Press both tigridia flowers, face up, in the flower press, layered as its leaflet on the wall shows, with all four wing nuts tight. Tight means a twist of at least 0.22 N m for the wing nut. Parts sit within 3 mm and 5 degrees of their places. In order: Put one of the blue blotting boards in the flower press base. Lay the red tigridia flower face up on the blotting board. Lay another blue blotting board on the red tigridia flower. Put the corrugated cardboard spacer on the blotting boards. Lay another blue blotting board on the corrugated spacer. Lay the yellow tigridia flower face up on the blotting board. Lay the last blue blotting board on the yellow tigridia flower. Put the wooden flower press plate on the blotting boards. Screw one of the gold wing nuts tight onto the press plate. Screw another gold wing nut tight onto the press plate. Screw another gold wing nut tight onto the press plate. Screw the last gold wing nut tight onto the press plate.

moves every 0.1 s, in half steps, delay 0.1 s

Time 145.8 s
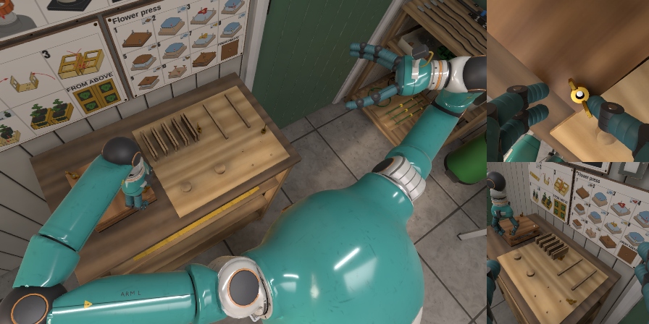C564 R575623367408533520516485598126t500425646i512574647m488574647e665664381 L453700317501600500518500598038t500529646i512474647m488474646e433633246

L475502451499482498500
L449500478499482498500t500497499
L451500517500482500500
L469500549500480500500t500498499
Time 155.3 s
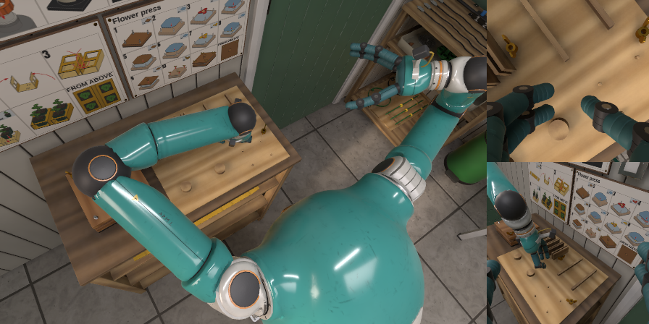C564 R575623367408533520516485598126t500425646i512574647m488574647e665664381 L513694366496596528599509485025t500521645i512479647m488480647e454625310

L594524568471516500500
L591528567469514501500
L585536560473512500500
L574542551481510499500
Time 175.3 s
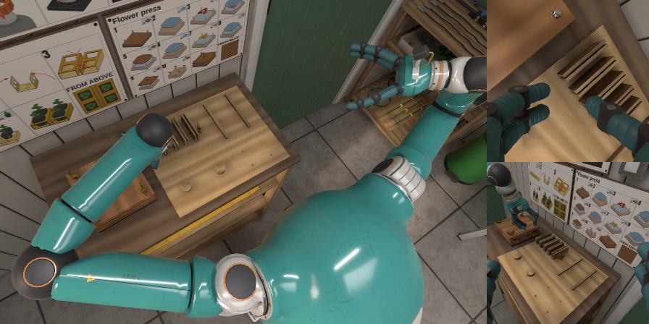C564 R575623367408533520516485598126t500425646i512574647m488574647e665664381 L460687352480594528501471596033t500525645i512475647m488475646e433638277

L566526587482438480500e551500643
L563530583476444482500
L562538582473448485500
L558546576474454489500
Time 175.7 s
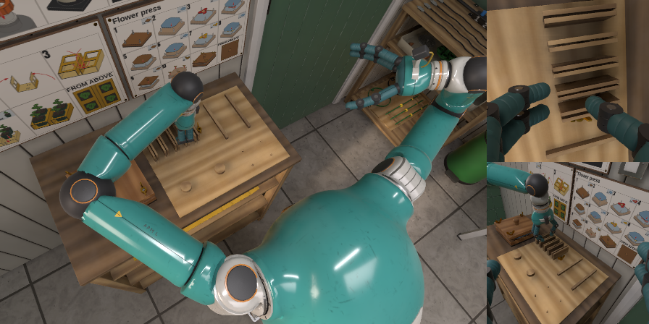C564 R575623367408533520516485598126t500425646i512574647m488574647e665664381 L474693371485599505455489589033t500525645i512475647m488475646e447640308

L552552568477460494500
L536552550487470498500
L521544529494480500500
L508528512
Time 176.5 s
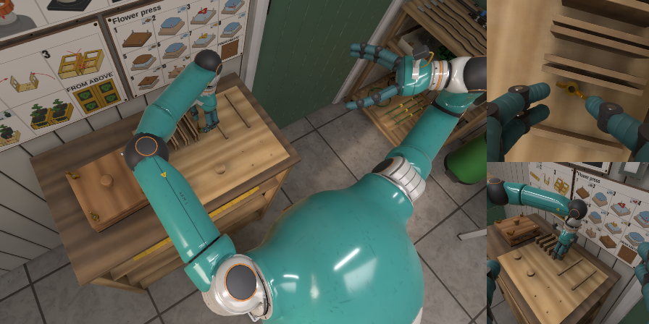C564 R575623367408533520516485598126t500425646i512574647m488574647e665664381 L485707385490599487430503572033t500525645i512475647m488475646e461647324

L496504499499498498500
L491512498497496497500
L491520498
L496528499498500501500
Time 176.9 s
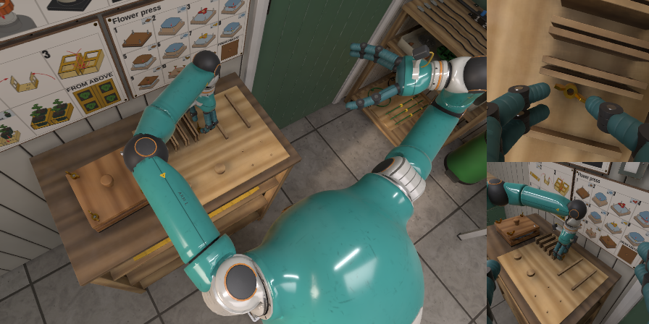C564 R575623367408533520516485598126t500425646i512574647m488574647e665664381 L484709384492599485429505570033t500525645i512475647m488475646e461649324

L498528499
L501522496
L502514493
L505506490
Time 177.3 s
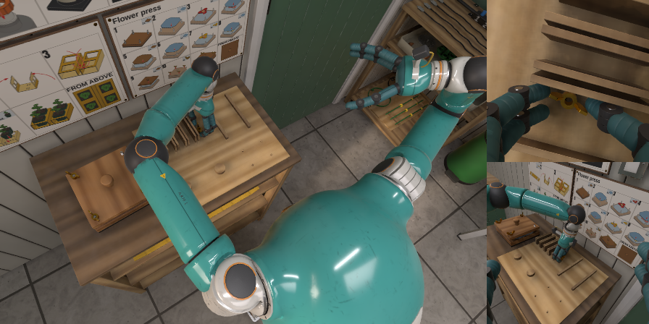C564 R575623367408533520516485598126t500425646i512574647m488574647e665664381 L483714384491598485429505571033t500525645i512475647m488475646e460651324

L509502489501500498500
L515500487505500496500
L517500487507502496500
L517500487508504493500
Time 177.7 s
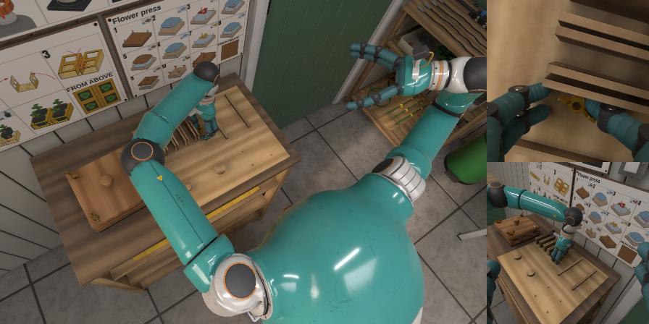C564 R575623367408533520516485598126t500425646i512574647m488574647e665664381 L486714381493599487430504571033t500526645i512475647m488475646e457651322

L517500488510506491500
L517500488510508491500
L519500492508510493500
L520500496508512493500
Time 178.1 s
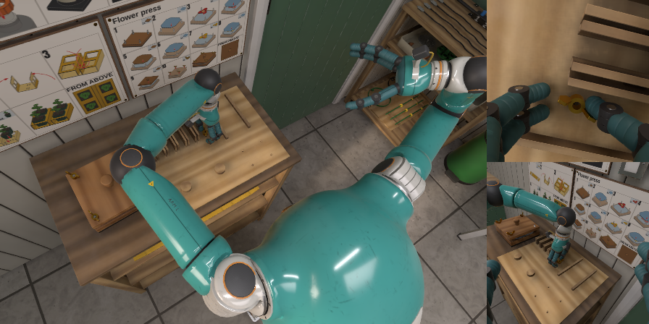C564 R575623367408533520516485598126t500425646i512574647m488574647e665664381 L490715379498600495434503575033t500526645i512475647m488475646e453652318

L523500499507514496500
L524500503503514497500
L514500506501506498500
L495500506500494500500
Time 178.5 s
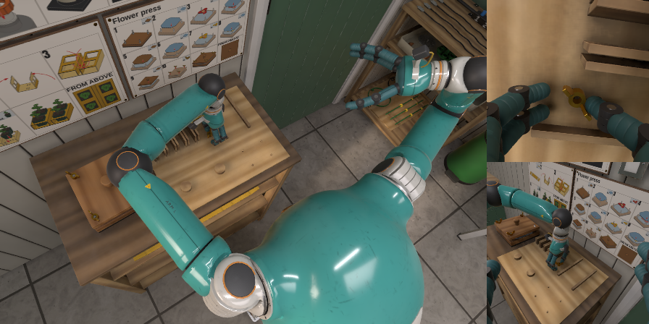C564 R575623367408533520516485598126t500425646i512574647m488574647e665664381 L495715379501600499441501581033t500526645i512475647m488475646e453652318

L480500504500486500500
L471498502500484500500
L475500501500484500500
L484500501500488500500
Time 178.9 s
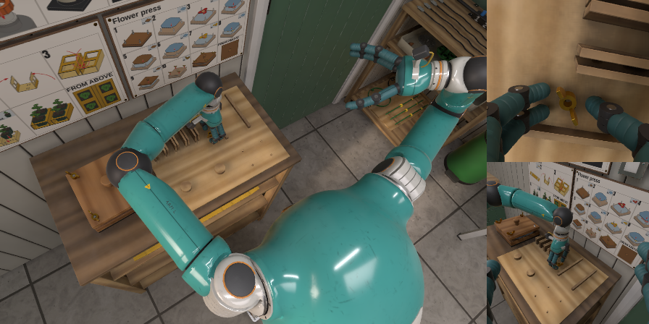C564 R575623367408533520516485598126t500425646i512574647m488574647e665664381 L490714380501600499433501575033t500526645i512475647m488475646e452652317

L491500498500492500500
hold
hold
L502500501500498500500i500502499
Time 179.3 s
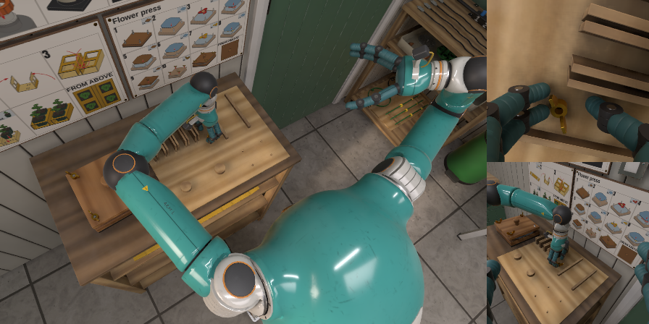C564 R575623367408533520516485598126t500425646i512574647m488574647e665664381 L489714380501600499430501571033t500526645i512475647m488475646e451652316

L505500503498486499500t500496500i500506499m500505500
L507502502498472499500i500506500
L509504502497462497500t500496500
L509504502497460497500t500500501i500499500m500501500e506494505
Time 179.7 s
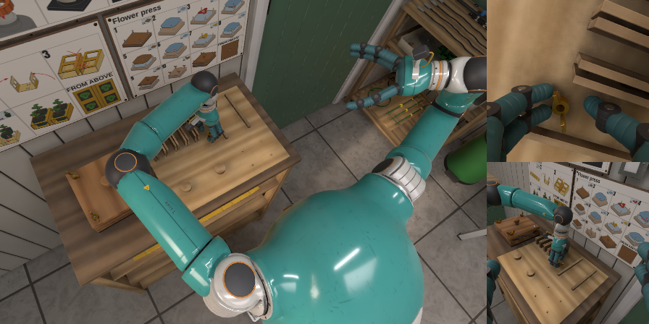C564 R575623367408533520516485598126t500425646i512574647m488574647e665664381 L490715380502600498420503560026t500522645i512480647m488479646e452653317

L507502502499466498500t500496499i500503499m500503499
L507502502499476498500t500492497i500506498m500506498
Lt500487495i500510497m500510497
hold
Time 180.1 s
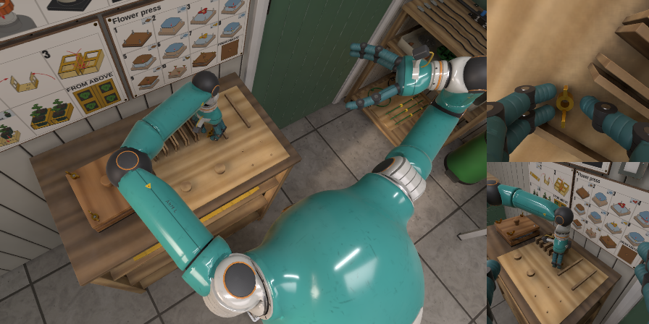C564 R575623367408533520516485598126t500425646i512574647m488574647e665664381 L492715381504600498409505540016t500517644i512484645m488483645e453652317

L500500500500500500500t500494499m500505499
Lt500508504i500494502m500495502
Lt500507503i500495502m500496502
Lt500501501i500500501m500500501
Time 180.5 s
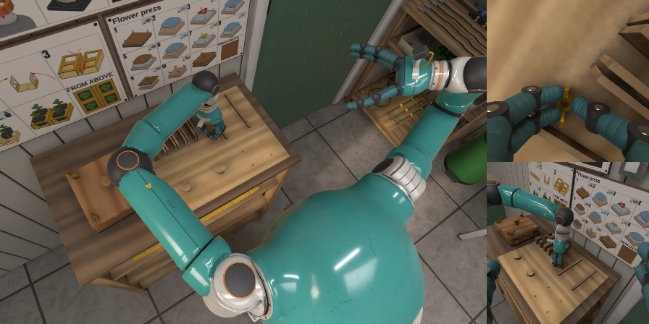C564 R575623367408533520516485598126t500425646i512574647m488574647e665664381 L492715381504600498409505540012t500515644i512486645m488485645e453652317

Lt500493498i500506499m500505499
Lt500491497i500508498m500507498
Lt500492497i500507498m500506498
Lm500506498
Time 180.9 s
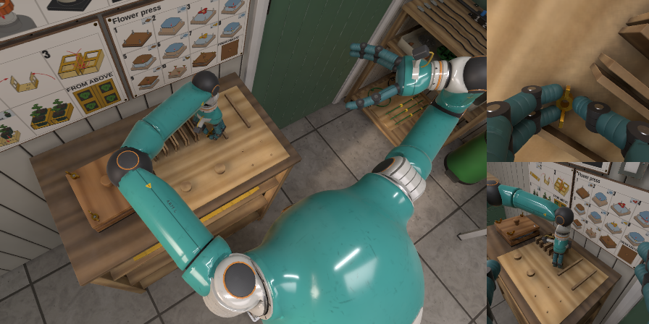C564 R575623367408533520516485598126t500425646i512574647m488574647e665664381 L492715381504600498409505540008t500512643i512488645m488487645e453652317

hold
Lt500497499i500502499m500504499
hold
hold
L500496500i500502500
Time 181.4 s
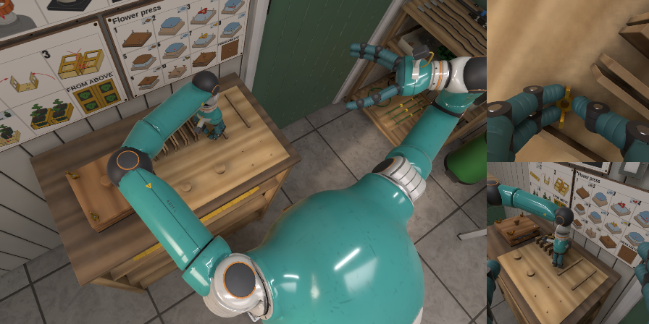C564 R575623367408533520516485598126t500425646i512574647m488574647e665664381 L492715381504600498409505540007t500512644i512489645m488487645e453652317

L500482500
L499464498
L493450496504500501500t500496499i500503499
L481440491510500505500i500504499
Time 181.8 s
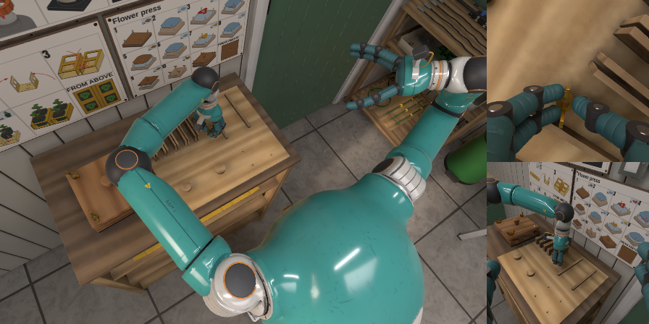C564 R575623367408533520516485598126t500425646i512574647m488574647e665664381 L491708380504600499409504541007t500512644i512489646m488487646e452648316

L456438478522500512500t500495499m500505499
L433442466534500517500
L418452458539502520500t500494498
L414460457539502520500i500504498m500506498
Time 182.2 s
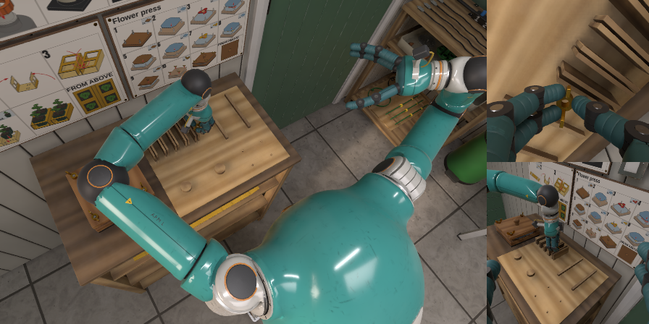C564 R575623367408533520516485598126t500425646i512574647m488574647e665664381 L477696374492597522410483540007t500512644i512489646m488487646e441641299

L407468455527502513500
L401470455511502507500t500493498i500505499
L397474458491502498500t500493497i500504499e479490425
L398480460477502492500m500507498e491490455
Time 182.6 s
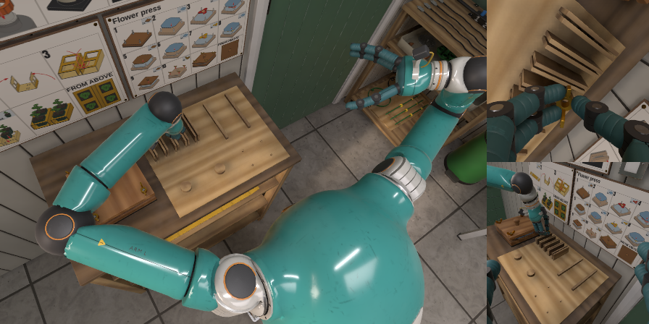C564 R575623367408533520516485598126t500425646i512574647m488574647e665664381 L456689364487594532411475539001t500508643i512492645m488490645e433639278

L404488464467502487500t500495498i500505498m500505499e498496486
L409498467459504483500t500496499i500504499m500504499e504498513
L434506474468502485500t500503503i500500502m500500502e504504520
L472504490486500494500t500503504i500500503
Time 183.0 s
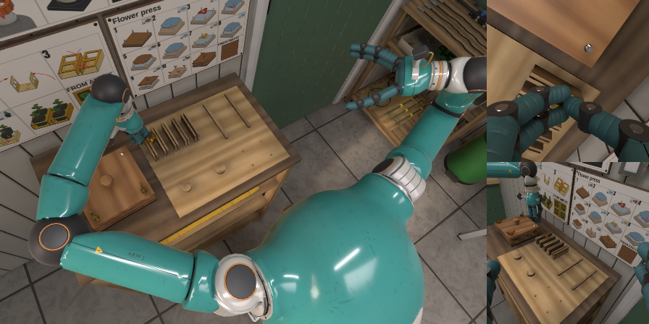C564 R575623367408533520516485598126t500425646i512574647m488574647e665664381 L437688356500600508411496545000t500505642i512494645m488494645e433639278

L495504497t500501503i500501502m500501502
Lt500500501i500500501m500500501
L500500500500500500500t500496498i500504498m500503499
Lt500492497i500507497m500506498
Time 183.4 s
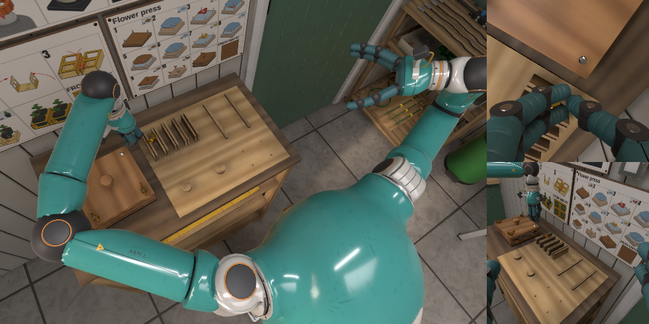C564 R575623367408533520516485598126t500425646i512574647m488574647e665664381 L437688356500600506411497545000t500506645i512495647m488494646e433639279

Lt500490495i500509496m500508496
Lt500495498i500505498m500505498
Lt500499500i500501500m500501500
L503500503t500501500
L512502513497504497500t500503500i500498500m500497500
L524504524491510492500t500508500i500492500m500492500
